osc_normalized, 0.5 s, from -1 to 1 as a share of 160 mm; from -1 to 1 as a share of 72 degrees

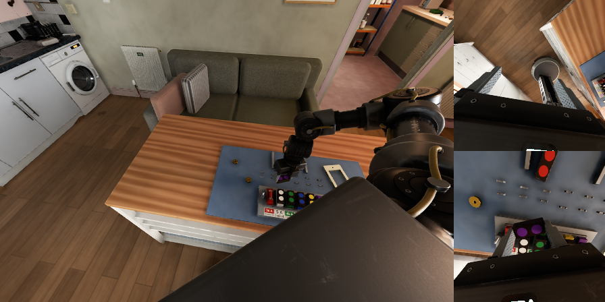R 336 -439 103, 1 0 -100, -26 -96 0, 59. L 463 432 568, 0 0 -100, 0 -100 0, 110. Base. Head -29 50. Camera 118 -37 740, 57 -31 -76, -48 -88 0

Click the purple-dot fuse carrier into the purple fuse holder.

[-0.271, -0.154, 0.023, 0.002, 0.003, 0.269, 0.10, 0.000, 0.000, 0.000, 0.000, 0.000, 0.000, -1.00, 0.000, 0.000, 0.000, 0.000, 0.000]
